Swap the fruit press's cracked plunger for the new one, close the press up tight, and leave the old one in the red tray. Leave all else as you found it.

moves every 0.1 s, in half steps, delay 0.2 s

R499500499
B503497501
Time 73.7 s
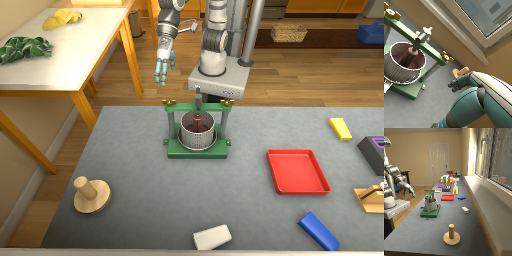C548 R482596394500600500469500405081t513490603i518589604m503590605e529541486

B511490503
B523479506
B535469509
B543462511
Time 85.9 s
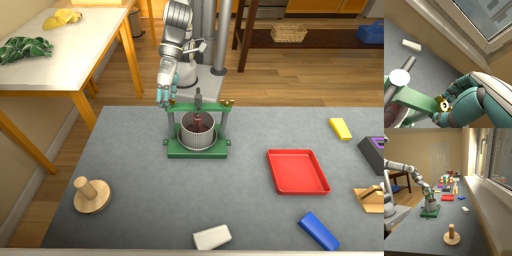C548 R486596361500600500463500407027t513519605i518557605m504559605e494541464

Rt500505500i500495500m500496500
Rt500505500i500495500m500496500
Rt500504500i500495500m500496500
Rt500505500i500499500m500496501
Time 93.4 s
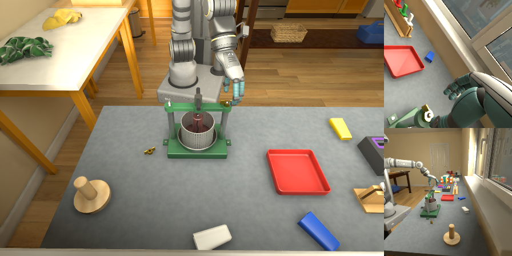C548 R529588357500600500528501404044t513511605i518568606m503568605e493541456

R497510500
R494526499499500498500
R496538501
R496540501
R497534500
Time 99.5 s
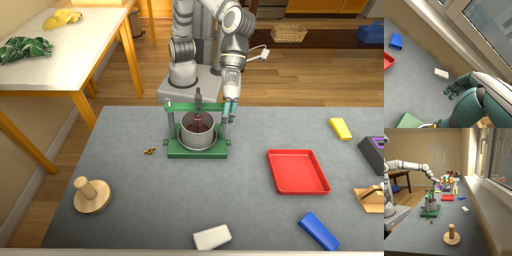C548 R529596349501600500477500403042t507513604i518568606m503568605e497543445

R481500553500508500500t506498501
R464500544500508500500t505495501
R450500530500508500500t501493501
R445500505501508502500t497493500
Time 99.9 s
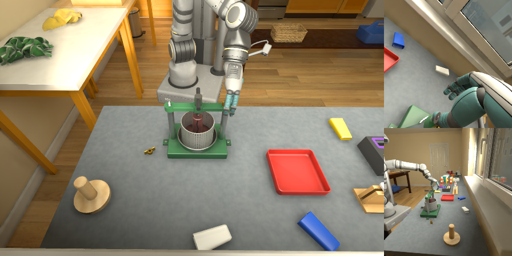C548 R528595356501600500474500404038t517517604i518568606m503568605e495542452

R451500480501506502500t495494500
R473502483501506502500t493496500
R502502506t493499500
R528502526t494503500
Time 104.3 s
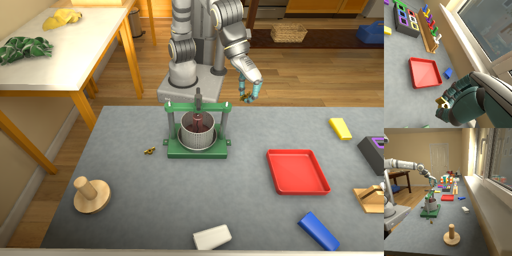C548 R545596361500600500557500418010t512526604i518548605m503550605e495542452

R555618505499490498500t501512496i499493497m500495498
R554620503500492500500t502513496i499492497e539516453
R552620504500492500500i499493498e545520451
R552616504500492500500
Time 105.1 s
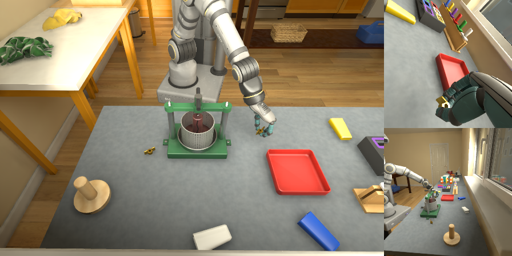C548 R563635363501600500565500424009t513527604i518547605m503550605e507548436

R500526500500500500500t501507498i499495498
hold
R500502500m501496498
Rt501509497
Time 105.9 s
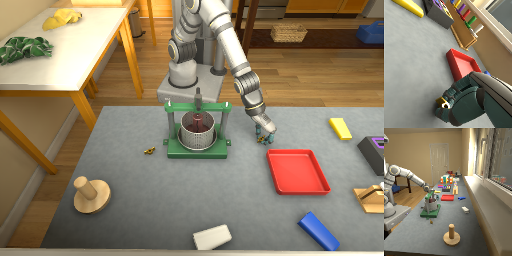C548 R565642363501600500566500425009t513526604i518547605m504550605e509550433

Rt500499500i500501500m500501500
Rt500498500i500502500m500502500
Rt500498500i500503500m500502500
Rt500495500i500508500m500506500
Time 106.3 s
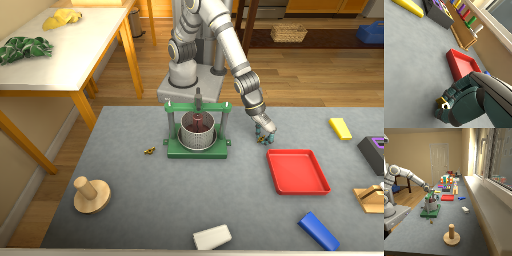C548 R565642363501600500566500425013t512524604i518549606m503551605e509550433

Rt500490500i500513500m500511500
Rt500487500i500516500m500514500
R494476499500496500500t500491500m500511500
R489442499500492500500
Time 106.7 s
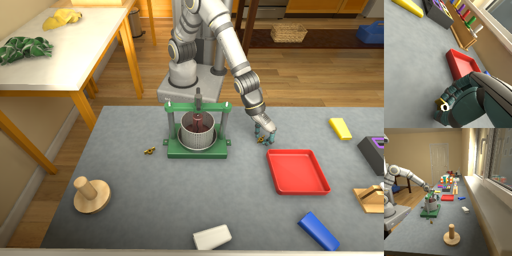C548 R565642363501600500566500425028t512518605i518558606m503559605e509550433

R476406499500484500500
R460386499500478500500
R450378499500470500500
R445378498500466500500
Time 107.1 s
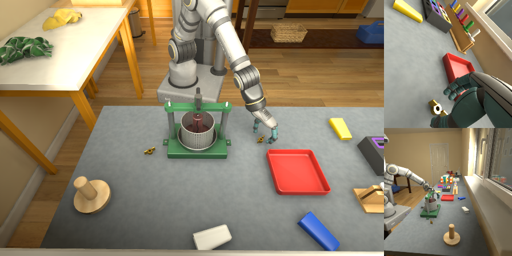C548 R563632363501600500570500428043t512511605i518567606m503567605e503546437

R445376498500466500500
R443378497500466500500
R442378498500466500500
R439380498502464499500
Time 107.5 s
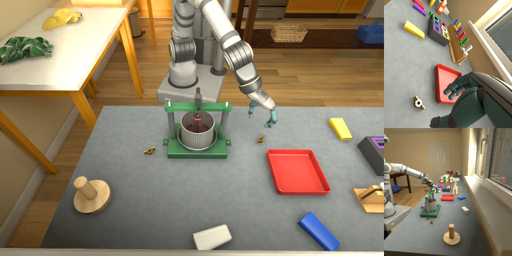C548 R555612363500600500582499443044t512511605i518567606m503568605e497543443

R428390499502464499500
R411404497500464500500
R394426496500464500500
R381444496501464502500
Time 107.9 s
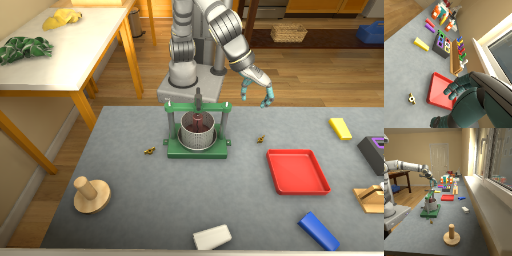C548 R544592362501600500592499461044t512511605i518567606m503568605e495543445

R374466496501464502500
R369484497501464502500
R374504496500466500500
R389520497502468499500
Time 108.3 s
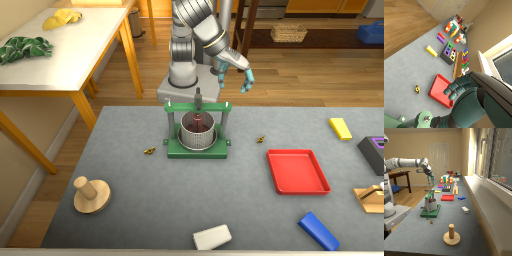C548 R525583362501600499598499481044t512511605i518567606m503568605e491544441

R419524498502478499500
R455518498501486502500
hold
hold
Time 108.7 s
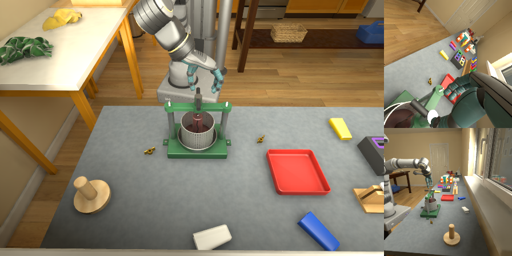C548 R507586361502600500600498498044t512511605i518567606m503568605e488546436

R500500500
Rt501501500i500499500m500499500
R500512500t501506500i500495500m500495500
R499530498500502500500
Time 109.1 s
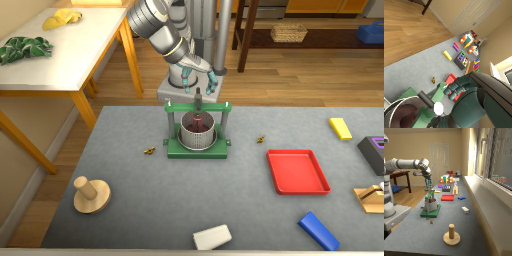C548 R506586361500600500600500499044t512511605i518567606m503567605e488546436

R499544498t500505500i500495500m500495500
R499548498t500504500i500494500m500494500
R500538500t500504500i500494500m500495500
R500528500501500502500t500504500i500494500m500494500
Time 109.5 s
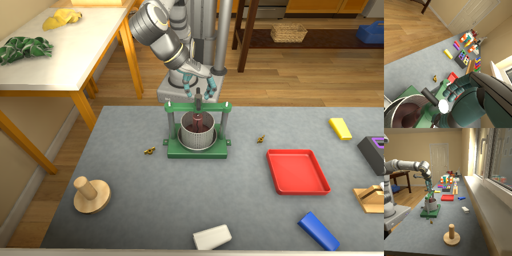C548 R506592361500600500600500498032t513517605i518561606m503561606e488546436

R500516500t500504500i500494500m500494500
Rt500504500i500494500m500494500
R497502500t500505500i500494500m500494500
Rt500505500i500493500m500499500
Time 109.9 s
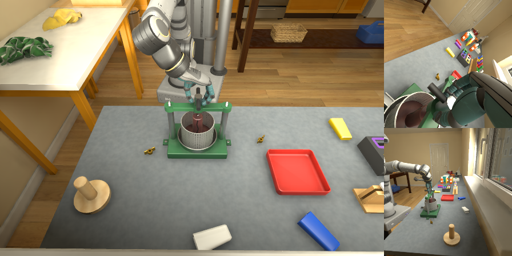C548 R507596361500600500600500498021t513521605i518554606m503554606e488546436

Rt500505500i500499500
R497500500t500504499i499495499m500497499
Rt500510497i499491497m500493498
Rt501511496i499489496m500493497
hold
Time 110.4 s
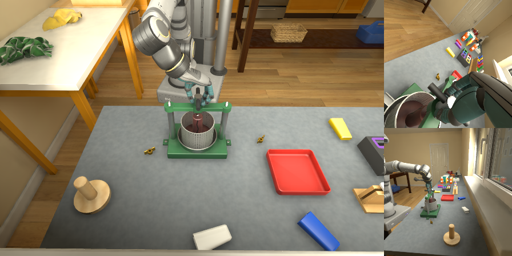C548 R507596361500600501600500498014t513524604i518550606m503552605e488546436

Rt501513496i499490496m501493497
Rt501514496m501493498
Rt501517495i499489496
R497492500t501519494i499488495m500492497
R497482500
R497468500t501513496i499491497m500493497
R497458500t501514496i499490497
R490444500499504498500t502515495i499488496m501491496
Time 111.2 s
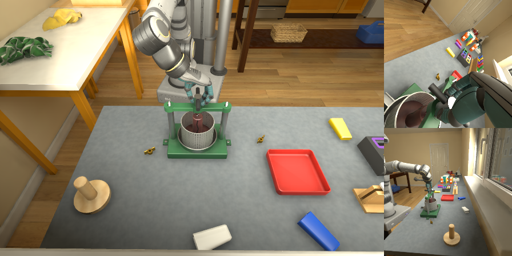C548 R507595361500600501600500498013t513525604i518550605m503552606e488546436

R476432502499510498500t502516495i499486495m501489496
R456424502499522498500m501488495
R427424505500536500500t502513496i499484494m501486494
R411432507500544500500t502515494i499487495m501489495
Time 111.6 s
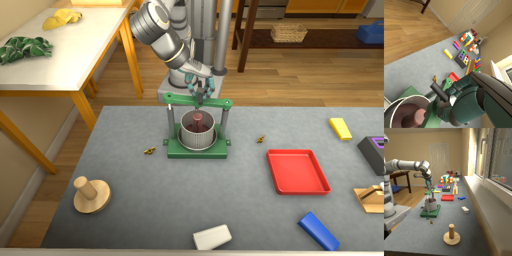C548 R506587361500600500600500496012t513529603i518552606m502556608e488546437

R408442507500548500500t501517494i499489496m501492497
R404458508500550500500t500518493i498491496m501494497
R401482508500550500500
R403510507500550500500
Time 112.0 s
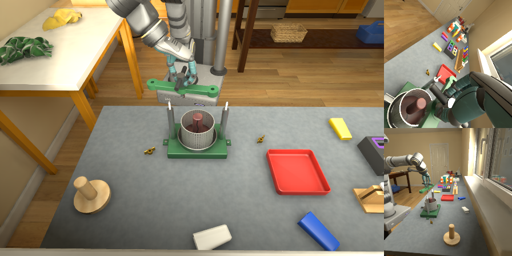C548 R492576362500600500596500471012t514526604i519548606m503553607e486544441

R408536507500550500500
R415556506500550500500
R427572508500548500500
R437582505501548502500
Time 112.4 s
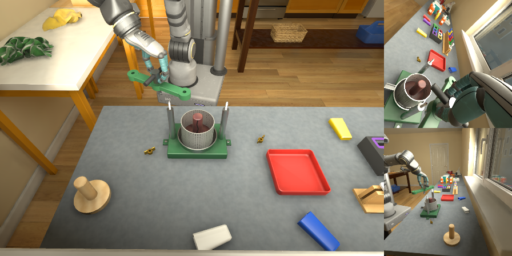C548 R476578363501600500583500445012t513527604i518550606m503554607e485543445

R447590504501548502500
R454596504500550503500
R457598504498550501500
R457598504498550501500
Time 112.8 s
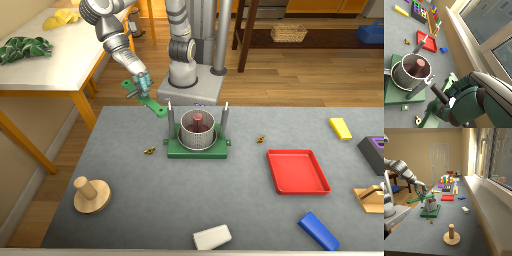C548 R465593364501600501565500424012t513527604i518550606m503554607e485542449

R457598504500550500500
R460598504501548502500
R460596504501546502500
R467586504500540500500
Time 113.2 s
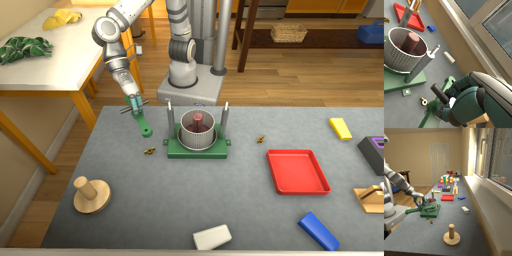C548 R458610364501600500540500408012t513527604i518550606m503554607e485542450

R473574501498530501500
R483560501498520501500
R490550500
R492534499502504490500
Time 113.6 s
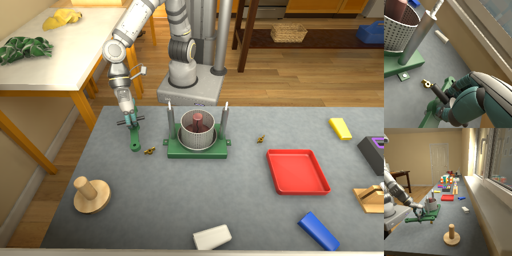C548 R453625365500600500519500402012t513527604i518550606m503554607e484543447

R486518498504502476500
R476504496506500462500
R471504495508500455500e462526443
R471506495508500453500
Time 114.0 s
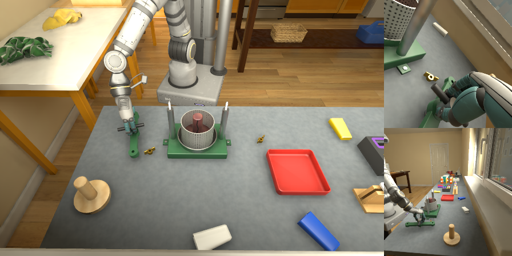C548 R451630365507600501515500401012t513527604i518550605m503554607e481544442

R472510497508500453500
R473512496507500451500
R475514497507500451500
R476516496507500451500
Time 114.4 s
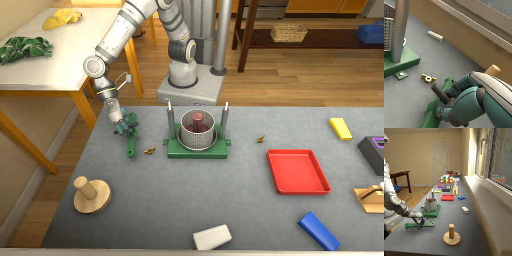C548 R447631364533594505515500401012t513527604i518550605m503554607e473550433

R478516498508500453500
R479518496508500453500
R480520498508500453500
R480520498507500451500
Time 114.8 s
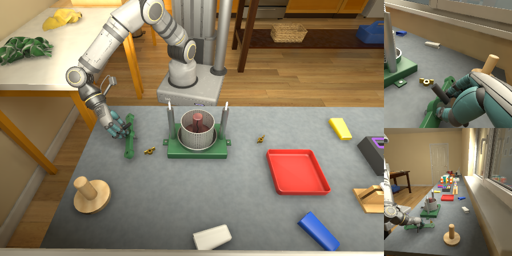C548 R443632364558581509515500401012t512527604i518550605m503554607e463559425

R480520498507500451500
R486516498506500462500t502518494
R492510499504500476500
hold
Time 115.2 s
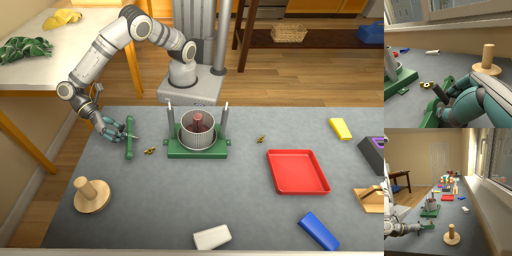C548 R441635363578561512515500401012t513527604i518550605m503554607e453570421

R496506501502500499500
hold
Rt499516494m500492498
Rt500508497i500494498m500496499
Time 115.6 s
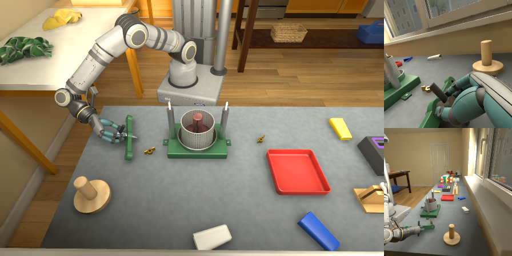C548 R441635363582555513516500401012t514528604i518551606m503555607e452572421

R494506499t500499500i499500500m501500500
Ri500501500m500501500
Rt500498500i499502500m500502500
Rt499498500i500501500m500502500
Rt499497500i499502499m500503499
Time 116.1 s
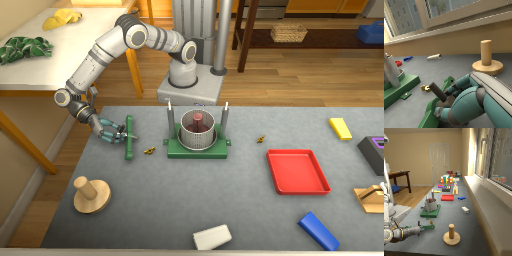C548 R441635363582555513516500401017t515526604i519554606m503556607e451572421

Rt499490500i499509499m500507499
Rt498483500i499516499m500511499
R492492499t499495500i500504499m500500499
R465474495t499496500i500503500m501502499
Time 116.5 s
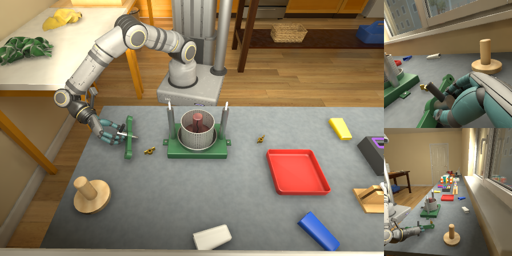C548 R440636363582556513515500401032t514517604i518562606m503563606e451573421

R450448492500500503500t500495500i500504500m501505499
R468420489497500513500t500490500i500510500m500511499
R509400492496500524500t500492500
R557394495495500532500m500505500
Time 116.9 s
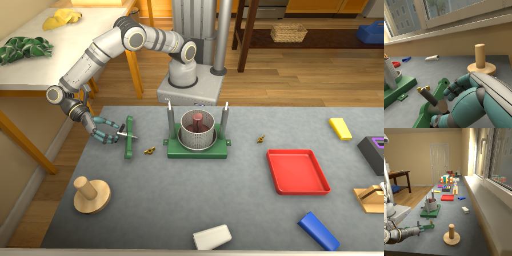C548 R434629362581557513516500401046t513510604i518569605m504568605e450573422

R586400498493498536500
R604410498494498538500
R610418499494498538500
R612422499494498538500
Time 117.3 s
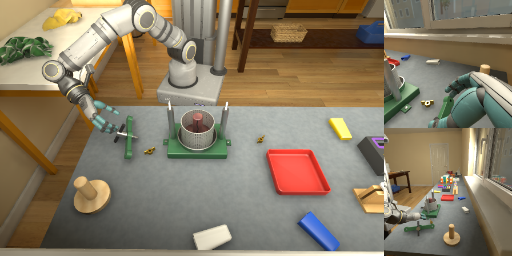C548 R445613361568573511516500401055t513505604i518573605m504573605e464556428

R615422500493498536500
R615422500493498536500
R615424500493498539500
R618428500493498539500
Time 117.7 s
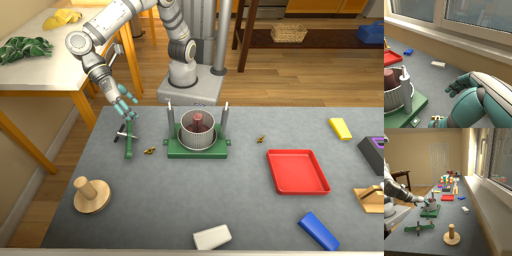C548 R464600361550586509517500401055t513505604i518573605m504573605e480544442

R621442500493498539500
R625472499493498539500
R624506498493498539500
R618544497493496539500
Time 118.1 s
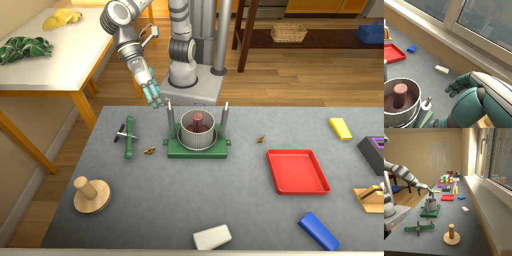C548 R483591361529595506517500402055t513505604i518573605m504573605e489541457

R607566499493498536500
R592574500494498533500
R572564501493498526500
R544542501495498517500
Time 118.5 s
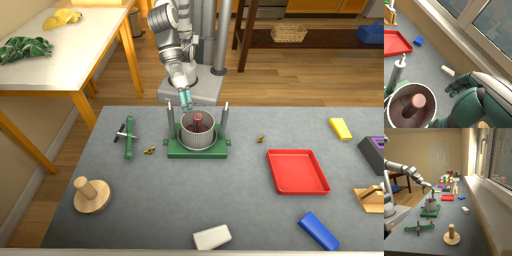C548 R502600361507600502519501402055t513505604i518573605m504573605e493541462

R520520499
hold
hold
hold
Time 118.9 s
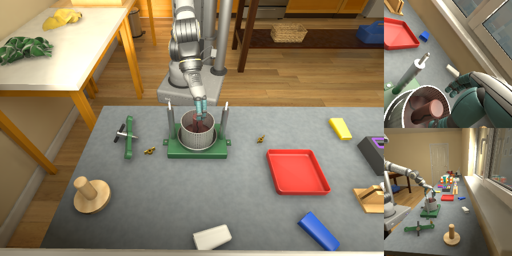C548 R507605361500600500519500402055t513505604i518573605m504573605e494541462

hold
hold
R496500498
hold
hold
R497500500
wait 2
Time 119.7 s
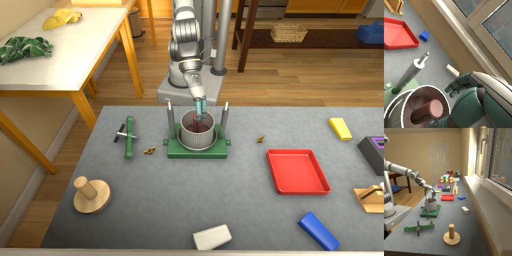C548 R507605361500600500519500402055t513505604i518573605m504573605e493541462

R500520500t500505500i500495500m500496500
R500540500t500506500i500494500m500495500
R500554500t500506500i500494500m500495500
R499550498t500505500i500495500m500495500
R499538498t500504500i500495500m500495500
R499526498t500504500i500495500m500495500
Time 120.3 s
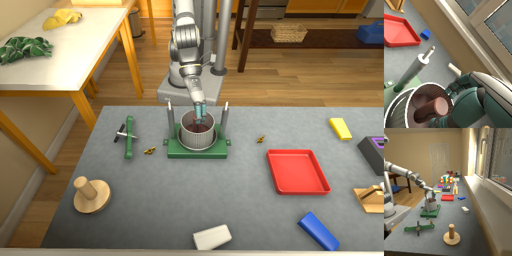C548 R507611361500600500519500402045t513511604i518568605m504569605e493541460

Rt500504500i500495500m500495500
R498506501t500504500i500495500m500495500
Rt500504500i500496500m500495500
Rt500504500i500496500m500495500
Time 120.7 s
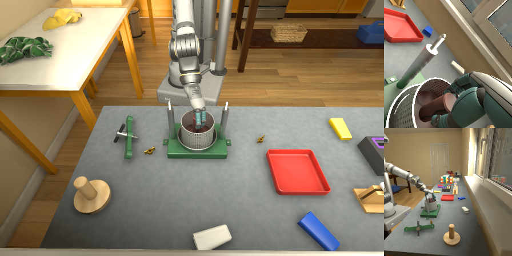C548 R507616361500600500519500402035t513515604i518562605m504563605e493541459

Rt500504500i500501500m500495500
Rt500504500m500495500
Rt500506499i500496499m500498499
R499500498t501513497i500490498m500496498
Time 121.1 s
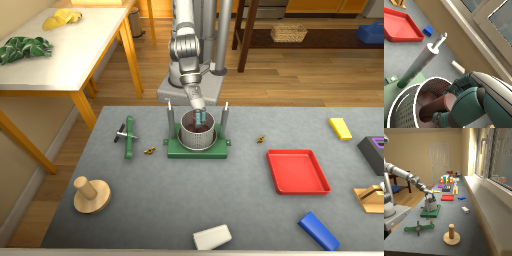C548 R507616361500600500519500402028t513518605i518560605m504558606e493541459

Rt500511497i500492498m500497498
Rt500509498i500495499
Rt500511498i499494499
R499496498t501513497i499493499m500496499
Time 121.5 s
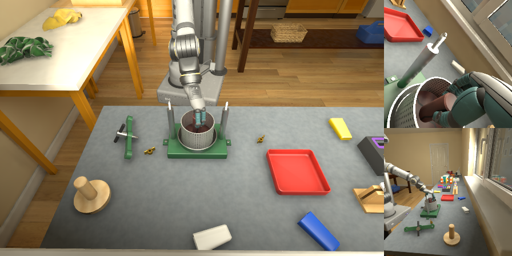C548 R507616361500600500519500402026t513519604i518558605m503558605e493541459

R497476500
R497452500t501515496i500490498m500493498
R497430500t501515496i500489497
R499418498t501516496
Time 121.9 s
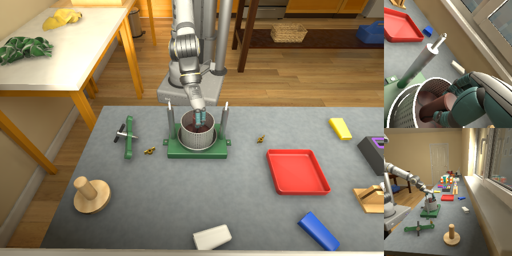C548 R507614361500600500519500402025t513520604i518558605m503558605e493541460

R500414500t501518495i499488497m501493498
R500408500t501520494i499487496m501492497
R502396499500498500500
R505382496500494500500
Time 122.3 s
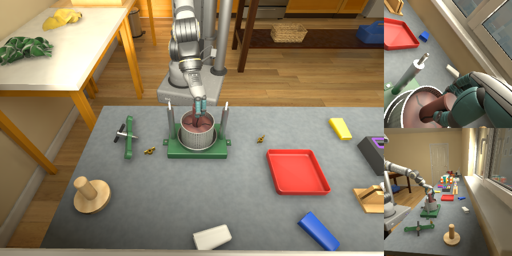C548 R507601361500600500519500402025t513520604i518557605m503558605e494541463

R512372493500492500500
R521372491500490500500
R542388482500488500500
R567412472500488500500
